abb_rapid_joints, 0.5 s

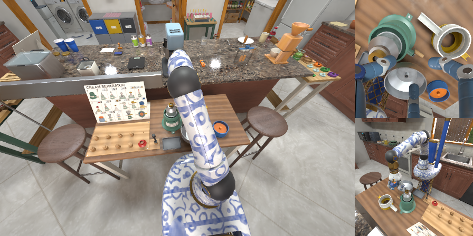R joints -27 40 -34 76 22 71 75, 598 64 257, 0 0 -100, 13 -99 0, 54, tips 0 -39 146, 29 17 146, -29 17 146. Torso joints 576. Base. Head -6 54. Camera 12 143 801, 58 -7 -81, -11 -99 0
MoveAbsJ [-27.4,40.3,-33.9,75.6,22.2,70.8,75.4], vmax, fine, tool0;
g_MoveTo 54.4;
Set_thumb [0.0,-38.8,146.1];
Set_index [28.8,17.0,145.9];
Set_middle [-28.7,16.9,145.6];
Set_torso [575.8];
Set_base [0.0,0.0,0.0];
Set_head [-6.5,54.0];

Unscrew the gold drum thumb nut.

MoveAbsJ [-42.0,39.5,-46.1,82.8,28.7,70.1,133.0], vmax, fine, tool0;
g_MoveTo 59.4;
Set_thumb [0.0,-37.9,146.1];
Set_index [32.5,18.9,146.3];
Set_middle [-33.2,19.2,146.0];
Set_base [0.1,0.0,0.0];
